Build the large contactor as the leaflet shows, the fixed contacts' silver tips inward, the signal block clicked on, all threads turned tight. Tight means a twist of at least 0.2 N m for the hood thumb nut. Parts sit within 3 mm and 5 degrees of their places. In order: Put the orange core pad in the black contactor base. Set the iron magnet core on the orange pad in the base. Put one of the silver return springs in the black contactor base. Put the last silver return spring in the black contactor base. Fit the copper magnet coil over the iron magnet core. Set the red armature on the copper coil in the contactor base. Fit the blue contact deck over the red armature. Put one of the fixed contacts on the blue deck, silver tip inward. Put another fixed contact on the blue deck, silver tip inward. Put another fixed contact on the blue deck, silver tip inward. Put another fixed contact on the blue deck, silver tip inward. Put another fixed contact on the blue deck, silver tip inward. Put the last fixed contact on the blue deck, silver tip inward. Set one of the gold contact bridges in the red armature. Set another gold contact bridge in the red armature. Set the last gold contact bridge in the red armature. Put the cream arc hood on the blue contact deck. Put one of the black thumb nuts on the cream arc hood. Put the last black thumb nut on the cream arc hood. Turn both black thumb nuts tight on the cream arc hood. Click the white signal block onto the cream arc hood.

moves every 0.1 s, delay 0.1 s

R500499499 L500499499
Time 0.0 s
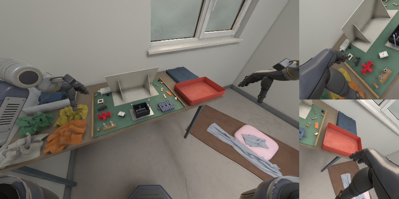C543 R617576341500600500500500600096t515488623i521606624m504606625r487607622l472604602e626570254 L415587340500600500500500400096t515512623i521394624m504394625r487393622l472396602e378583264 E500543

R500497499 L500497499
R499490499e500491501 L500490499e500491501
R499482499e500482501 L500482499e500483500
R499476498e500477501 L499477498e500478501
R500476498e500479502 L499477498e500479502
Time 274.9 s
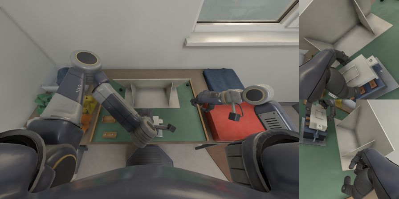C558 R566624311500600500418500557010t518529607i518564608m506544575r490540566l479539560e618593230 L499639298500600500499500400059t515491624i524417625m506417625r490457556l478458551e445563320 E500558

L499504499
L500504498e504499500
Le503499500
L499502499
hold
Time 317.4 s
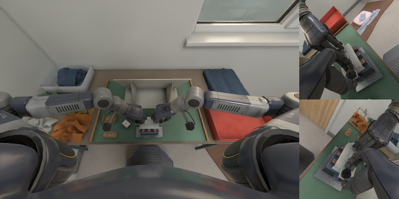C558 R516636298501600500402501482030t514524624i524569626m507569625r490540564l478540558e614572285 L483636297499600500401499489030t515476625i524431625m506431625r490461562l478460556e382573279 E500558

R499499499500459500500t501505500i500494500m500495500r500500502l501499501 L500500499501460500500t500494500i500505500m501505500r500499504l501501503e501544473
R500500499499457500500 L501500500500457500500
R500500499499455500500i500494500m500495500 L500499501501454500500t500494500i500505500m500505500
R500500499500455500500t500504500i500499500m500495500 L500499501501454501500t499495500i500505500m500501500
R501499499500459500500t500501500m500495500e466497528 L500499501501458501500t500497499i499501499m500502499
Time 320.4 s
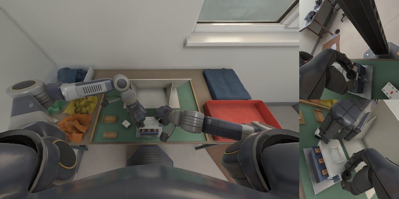C558 R515636298501600500424501564031t515523624i523569625m506569625r491539564l479539559e612596271 L483636297500600501428499570029t515475625i524431625m507431626r490460564l478460557e394575295 E500558

R501499499500455501500r500500502e518438523 L499500499500456500500r500500502l501500501e472495466
R500499500500458501500 L499500499500458500500r500500502
R500499501500460501500r499501501e496464526 L500499499500459500500e482499473
R499499501500459501500 L500499499500459500500l500501501e486514471
R499498500499458501500 L500500498500459500500e492526471
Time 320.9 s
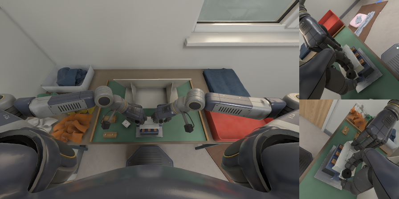C558 R516636298501600501401501489030t515524624i523569625m506570626r490540566l479539559e615572284 L483636297499600500400499496029t515476625i524431625m507431626r490460566l479460558e383576279 E500558

R499499499499458501500t500504500i500495500m500494500 L500500499501458500500t500494500i500505500m500506500l500501501
R499500498500456501500 L501500500501456500500
R500500498500455500500t500504500i500495500m500494499 L501499500501455500500i500505500m500506500
R500499499500454500500t499504501i500499500m500494500e465501533 L500499501501454500500i500506500m500501499
R500499500500455500500t499504500m500495500 L499499501501454500500t500500499i500506500
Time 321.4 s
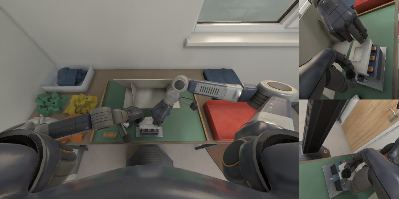C558 R515636298500600500443500418021t515528624i524566626m506563625r490540566l479539559e600575300 L483636297500600500436500423021t515472625i524436626m507435626r490460566l478461559e390603266 E500558

R501500500500479500500t500504500m501500500 L499500500500478501500t501496499i499501500m500504499
R502501499500516499500t500503499i500496499m500498499e513500490 L500501499500516502500t501490498i499502499m500505499r500500498l500500499
R502501499501539499500t500506498i499493498m500496498r500500499l500501499e532500474 L500502499500539502500t501488497i499503498m499506498r500500497l501500497
R502500499501546500500t501510497i499492498m500493497r500500497l501500497e536499468 L499501499500545501500t500487497i499505498e465440513
R501500499500547501500t503511497m500493497l501501497 L499501499500546500500i499506498m500506498r500500497
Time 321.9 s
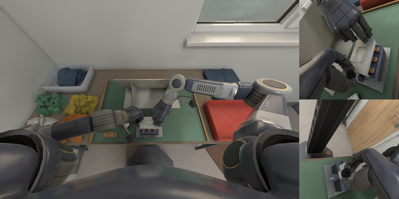C558 R516636298501600500424501435018t514530624i524565625m506561625r490540565l479539558e605574296 L483636297499600500419499441018t516470624i524437626m506437625r490460564l479461557e385593269 E500558

R501500499500545501500t503512497r500500497e527493469 L500501499500544500500t499489497r500500497l501499498
R501499499500543500500r500500497l501501498 L500500500499542500500l501500498e499451531
R501500498500541500500t503512497m500495498l500500498e517500475 L500500501499541500500r500500497l500500498
R500500497501540500500r500500497l500500498e514521471 L500500500500541499500r500500497l500500498
R499500497501541500500 L500500500500541499500
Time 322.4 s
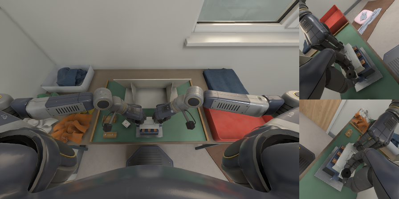C558 R516636298501600500401501510017t514530624i524564625m506560625r490540560l479540555e616575280 L483636297499600500402499517018t515470624i524437625m507436625r490460560l479460554e385572284 E500558

R499500497500542501500t504512497r500501497l500501498e499544472 L500500500500542500500r500499497l500499498
R498500498500544501500 L500500500500544500500
R498500498501545500500t504509498i499496499m500496499 L500500500500546500500t500492498i499504499m500505499
R498499499501546500500t501503499i500499500m500499500r500500501l500499501 L500500500499546500500t500497499i500501499m500501499r500500501l500500501e536500535
R497499499500540500500t500499500i500501500m500501500 L500500499499539500500t500501500i500499500m500499500
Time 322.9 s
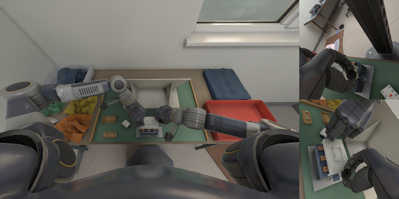C558 R516636298500600500441500581018t513528625i524563625m507560625r490541558l478541553e607604269 L483636297500600500448500585019t516471624i524437625m507437625r491459557l479459552e399574301 E500558

R497499499500508500500t501499500i500503500m500503500r500499501 L500500500500507500500t499502500i500498500m500497500r500501501
R498500498500473500500t502499500i500505500m500504500 L500500499501472500500t499503500i500497500m500496500l500501500e479500482
R499500498500457499500t502498500i500506500m500505500 L499500498501457500500t499504500i500496500m500495500
R500500498500454500500t502498499i500503500m500506500r500500502l501500502 L499499499500455500500i500495500r500500503l500500502e468499467
R500500499500455501500m500505500r500499503l501499503 L499499500500456499500i500497500r500500504l500500502
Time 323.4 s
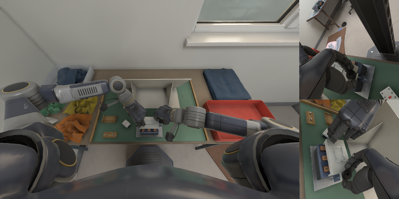C558 R516636298501600500414501551028t513525624i524569625m507566625r490540559l478540554e615589273 L483636297499600500418499558028t515475624i524432625m507431625r491460559l478460553e392574293 E500558

R500499500500459501500t502500500r500501504 L500499500500458499500r500501504l501501505e477493471
R500499501500461501500r500501504l501499503e496460526 L500500499500460500500r500500502
R500499501500461501500r500501504l500500502 L499500498500461500500r500500502l501501504e486506474
R500499500500460501500r500500502l500500502 L500499498500460500500l500500502e490526471
R499499498500459500500t500503500i500498500m500498500r500500502l500501502 L501499498500459500500t500497500i500502500m500503500r499499503
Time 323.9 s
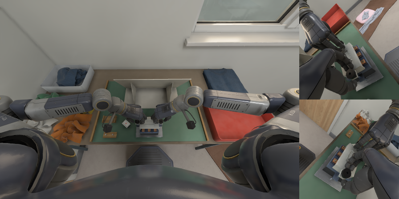C558 R516636298501600500403501477029t515524624i524569625m507569625r490540565l479539558e613570287 L483636297499600500401499484030t515476624i524431625m507431625r491460564l479461559e382576277 E500558

R499499498500457500500t500505500i500496500m500495500r500500501 L500500499500458500500t500494500i500505500m500505500e506549472
R500499499499455500500t500505500l500500501 L500500501501456500500m500505500
R500499499499454500500t500505500i500496500m500495500 L500500501501454501500t500495500i500505500m500505500
R500500499500454500500t500504500i500501500m500495500e464500531 L500499501501454501500t500501500i500505500m500501500
R500500499500469500500t500499500m500498500 L500499500501468500500t501500500i499505500
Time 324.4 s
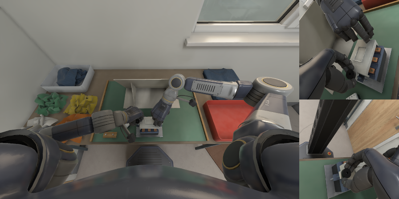C558 R516636298500600500453500412020t515529625i524566626m507563625r490540566l478539560e597573303 L483636297500600500446500416021t514472625i524436626m507436626r490460566l479461559e394607266 E500558

R501500499500505500500t500504498i500497499r500500499l501500499 L500500499500504501500t501496499i499501500m500502499
R502501499501534500500t500508498i499494499m500498499r500500497l501500497e529501477 L500502499500534502500t501490498i499501499m499504499r500500499l500500499
R502500499501545500500t501509498m500497498 L500501498500545501500t501486496i499504498m499506498r500500497l501500497
R501500499500546500500t502509498m499496498r500500497l501500497e533497468 L499501498500547500500i499506498
R500500499500544500500t503510497i499495499m499495498r500500497l501500497 L500500499500544500500t500488497m500506498r500500497e485436529
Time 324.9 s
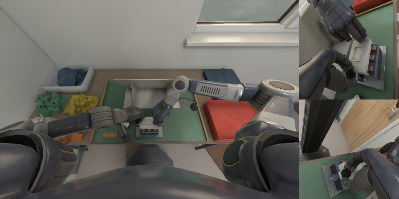C558 R516636298501600500416500445018t514531624i524566625m506562625r490540563l479539557e608573293 L483636297499600500412499452018t515470624i524436625m506436625r490460564l479461557e383586272 E500558

R500500499500542500500r500500497 L500500500500541500500t500489497r500500497l501499497
R500500498501540501500t503509498m500497499r500500497l500500498 L500500500500540500500t499489497e505464528
R500500497501540501500t502508498m500498500r500500497l500500498e514516471 L500499501500540499500r500500497
R499500497500540500500t502510498l500500498e509546465 L500499500499541499500r500499497l500500498
R499500498499541500500t503511497i500495499m500497499r500501497l500501498e500554467 L500499500499541500500
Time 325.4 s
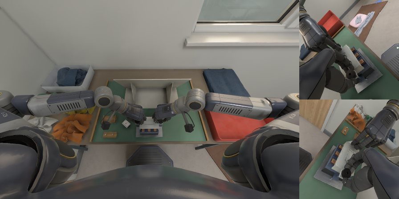C558 R516636298501600500402501520018t513530624i523565625m506561625r491540559l479539553e617579277 L483636297499600500404499527018t515470624i524437625m506437625r490460560l479460554e386571286 E500558

R498500498500544500500t504512497 L500500500500544500500
R498500498501547500500t504511497 L500500500500547500500t499490497i499505498m500505498r500500498l500500499
R498500499501548500500t502505499i499499500m500499500r500500501 L500499499500547500500t500495499i500502499m500502499r500500499e536503535
R497499500500546500500t501500500i499501500m500501500r500499501l500499501 L500499499500545500500t500501500i500499500m500499500r500500501l500500501
R497499499500519500500t500499500i500503500m500503500 L500499500500518500500t500501500i500498500m500498500r500500501l500500501e516497514
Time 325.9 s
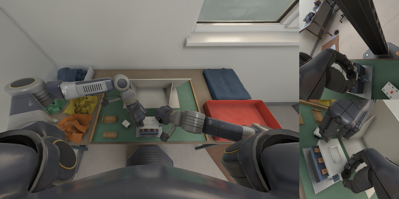C558 R516636298500600500451500587020t511527625i523564625m506561625r491540558l479540552e603609267 L483636297500600500458500591020t516472625i524437625m506437625r490459558l479460552e402573303 E500558

R498501498500481499500t501499500i500505500m500504500 L500500500500481500500t499502499i500497500m500496500
R500502498500459498500t502499499i500505500m500505500 L499500499501460500500t499503500i500496500m500495500e469501472
R500501498499454499500i500503500 L499500499501455500500i500496500
R501500499499455500500i500501500e523439521 L499500499500455500500r500500502l501500501e470496467
R501499500500457501500t501499500m500503500r500500502l501500502 L500500499500457500500m500499500r500501503l500500503
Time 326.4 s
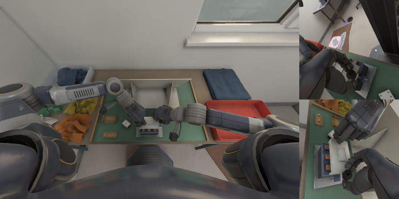C558 R516636297501600500409501541028t513525624i523569625m506566625r491540558l479539553e616586274 L483636297499600500412499547029t515475625i524431625m506431625r490459559l478460553e389573290 E500558

R500499501500459501500r500500503e500457527 L500499499500459500500r500502503l500500503
R500499501500459500500t502500500r500499504l500501504 L500500498500459500500r500501503l500500503e484511471
R500499500499458501500r500500502l500500504e486495524 L500500498500459500500l500500503e488537464
R499499499499458501500t501501500i500499500r499501505l500500504 L500499499501458500500t500497500i500501500m500502500r500499504l501501503e496546465
R499499499500457500500t501504500i500496500m501496500 L500499500501457500500t500494500i500505500m500505500
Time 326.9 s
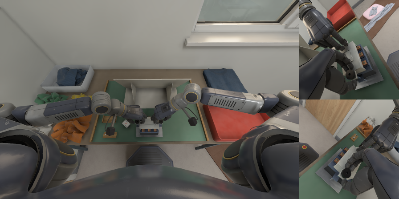C558 R516636298500600500407500464029t515524624i523569625m506569625r491539563l479539558e612574288 L483636297499600500404499471029t515475625i524431625m506431625r490460564l478461558e382583273 E500558

R500500499500455500500l500500502 L500500500501455500500
R500500499500454500500i500496500e467501533 L500500501501454500500t500495500i500505500m500505500
R500500499500454500500t500503501i501500500m500496501 L500499501500454500500t500500499i500505500m501500500
R500500500500466500500m500496501e471496524 L500499500500465501500t501497499i500501500m500501500
R501500500500501500500t500503500m500496500 L500500499500500501500t502491498i499501499m500502499r500500499l500499499
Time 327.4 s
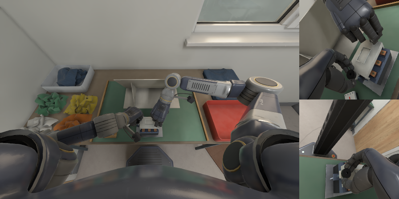C558 R515636298500600500461500408021t515529625i524567625m507563626r490540566l479539560e595575304 L483636297501600500455500411021t514472624i524437626m506435626r490460566l479461559e397611264 E500558

R502500499500533500500t500506500i499500500m500499500e526500479 L500502499500533502500t502487497i499503499m500505498r500500497l500500498
R502500498500545500500t500503500 L500502499500545502500t501487497i499504499m500505498l501500497
R501500499500546500500t501505499i499497500m499496499l500500499 L500501499500546500500i499505499r500500497l501500497
R500500499500545500500t503509497i500495499m499494498r500500497l500500497e529497468 L500501499500545499500r500500497e481438526
R501500498500544500500t503513496i500494498m499493497l501500497 L500500500500544500500r500500497l500500498e494447531
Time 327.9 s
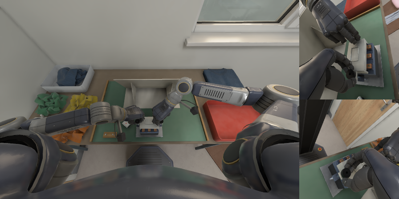C558 R516636298501600500409501458017t513531625i524566626m506561625r490540566l478539559e610575290 L483636297499600500406499465018t515470624i523436625m506436625r491460562l479461556e382583273 E500558

R501500497501544500500t504512496r500500497e520502470 L500500500500543500500t500489497m500505498r500500497l500500498
R500499496501543501500t504512497i499493499r500500497l501501497e515517468 L500500500500542499500
R499499496500542501500e509526472 L500500500500541499500i500505498r500499497l500499498
R498499496500542501500r500500497e501537474 L500500500500542500500
R497499497500544501500t505512497i499494498r500501497l500500498e491551474 L500500500500544500500
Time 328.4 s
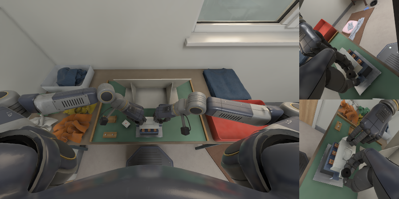C558 R516636298501600500407501536016t512531624i524565626m506559624r490540561l479540555e616584274 L483636297499600501410499543018t515470624i524436625m506436625r491459558l479460553e388573289 E500558

R497499498501546501500t505511497i499495498m500497499r500500498 L501500500499545500500t499490497l500499499
R497499498501546501500t503505499i499498500m500499500r500500499 L501500499499545500500t500496499i500502500m500502500
R497498499501546501500t501500500i500501501m500501500r500500502l500500501 L500500499500545500500t500501500i500499500m500499500l500500501
R497498499501533501500t501499500i500503501m500502500r500500502 L500499499500532500500t500501500i500498500m500498500r500500501l500501501
R497498498501515501500t501498500i500504500m500504500 L500499500500513500500t500502500i500496500m500496500
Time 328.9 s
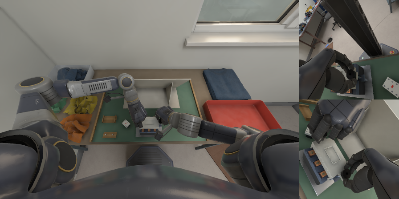C558 R516636298501600500459501591019t510528625i524565626m506560624r490540560l478540554e600612267 L483636297500600500466500594021t516472625i524435625m506436625r491459558l478460553e405575304 E500558

Rt502498500i500505500m500505500 L500500500500503500500t499503500i500496500m500496500
Rt503496500i500504500m500507501r500500502l501500502
Rt505497500i500502500m500506501l500500502 Lm500498500r500500502l500500502
Rr500500502 Lr500500504l501501504
R499500500500494500500t502500500m501502500r500500502l500500502 L500500499500494500500e494497497
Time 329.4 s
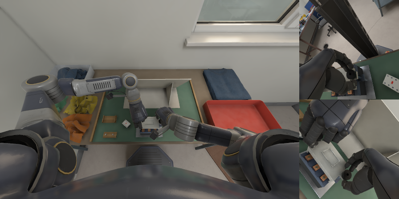C558 R516636298500600500462500593030t515523625i524570626m506568625r490540563l478540556e599613267 L483636297500600500469500595028t515475625i524432625m506431625r491459560l478461555e406575305 E500558

R499500500500477500500r500500502 L499500499500476500500l500500504
R500500499500461500500r500500502 L499499499500461500500t500501500r499500502e468502473
R501500498499455500500r500500502l500500501 L500499498500455500500r499500502l500500502
R500499498499454500500 L500499499501455500500e468499466
R500499499500456501500 L499500499501457500500r500500502
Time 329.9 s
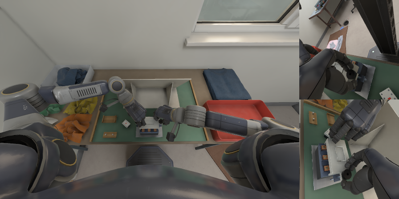C558 R516636298502600500412502548030t515524625i524570626m507569625r490540566l478540558e615588274 L483636297499600500416499554029t515476625i524431625m506431625r490459564l479461559e391575291 E500558

R500499500500458501500l501499501e505449526 L499500499500458500500r500500502
R500499501500460501500 L500499499500459499500e483501472
R500499500499459501500 L500499499500459499500e488515470
R499499500499458501500 L500500498500458500500e493527471
R499499499500457501500t500506500i500494500m500495500 L500500498500458500500t500494500i500503501m500504501
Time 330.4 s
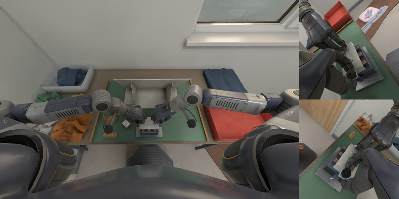C558 R516636298501600500404501472030t515524625i524570626m507569625r490540566l479539559e612572288 L483636297499600500402499478029t515476625i524431625m506431625r490460566l479461559e382580275 E500558

R500499498500456501500 L501500500501457500500
R500500498500455500500t500506500i500493500m500495500 L501500501501455501500t500494500i500504500m500505500
R500500499500454500500t500505500i500498499m500495500e465500533 L500499501501453501500t500495500i500507500m500506500
R500500500500456500500t500500499m500495500 L500499501501454500500t501500500m500502500e545558490
R500500500500483500500t500502499i499495499m500499500 L500499500500482500500t501497499i500501500m500502499
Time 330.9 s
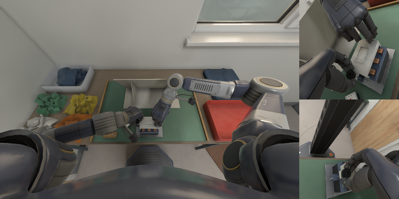C558 R515636298500600500458500409020t515530625i524567626m507562626r490540566l479539559e596574304 L483636297501600500452501412020t514472625i524437626m506437626r490460566l479461559e396610264 E500558

R502500499500519499500t500506498i499491498m500499498r500500499l500500499 L500501499500520501500t502492498i499501499m500502499
R503500499501540499500t500510498m500497498r500500497l500500497e534502472 L500502499500540502500t501487497i499503499m500504498r500500497l500499498
R502500499501546500500t502511498i499492498m499496498l501500497 L500501498500546501500t500485496i499505498m500505498l501500497
R501500500500547501500t504511497i498492498m499495498r500500497e533497466 L500501499500546500500i499506498r500500497l501499497
R501500499500545501500t504511497r500500497l501501498 L500500500500543500500t500488497m500506498r500500497l501499498e489442530
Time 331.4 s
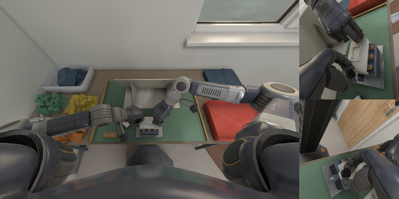C558 R516636298501600500413500451017t513531624i525565626m506561624r490540563l479539556e609574291 L483636297499600500409499458018t515470624i524437625m506436625r490460563l479461557e383585272 E500558

R501500499501542500500m500497499l500500498 L500500500500541500500l501500498
R500500498500541500500t503508498m500499500r500500497l500500498e516503474 L500500500500541499500r500500497l500500498e507474527
R500500498500541501500t503510498r500500497l500500498e511522471 L500499500500541499500
R499500498500541501500t504511497m500498499l500501498 L500499500500541500500r500499497l500500498
R499500498500542500500t504512497r500501497l500501498e497546474 L501500500500542500500
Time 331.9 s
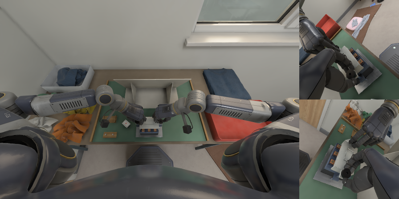C558 R516636298500600500404500528017t513530624i524564626m506561624r491540559l479540553e617579277 L483636297499600501406499534018t515470625i524437625m506436626r490459559l479460554e387573287 E500558

R498501498500544500500 L500500499499544500500t499488496r500499497l500499498
R498500499501545500500t503509498i499495499m500499500r500500499 L500499499499545500500t499491498i499504499m500504499r500500499
R498499499501546500500t501503499i500499500m500500501r500500501 L500500499500546500500t499497500i500501500m500501500r500500501l500500501e537499535
R498499499500538500500t501500500i500502500m500501500r500499501l500500501 L500500499500537500500t500501500i500499500m500499500
R498500499500504500500t501499500i500504500m500503500 L500500499500504500500t500502500i500497500m500497500
